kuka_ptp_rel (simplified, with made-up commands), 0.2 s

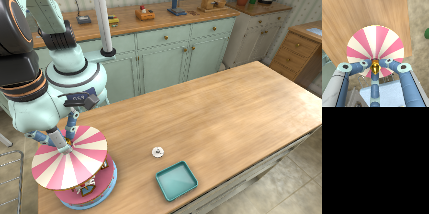R joints 3 26 66 0 78 45, 559 -34 214, 0 -1 -100, 66 -75 0, 19, tips 0 -18 146, 15 9 146, -15 8 146. Torso joints 225. Base. Camera 842 59 548, -62 33 -71, 45 89 3

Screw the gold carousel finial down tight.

PTP_REL {A1 -0.11, A2 -0.34, A3 0.58, A4 -0.05, A5 -0.58, A6 23.69}
GRIP(3.6)
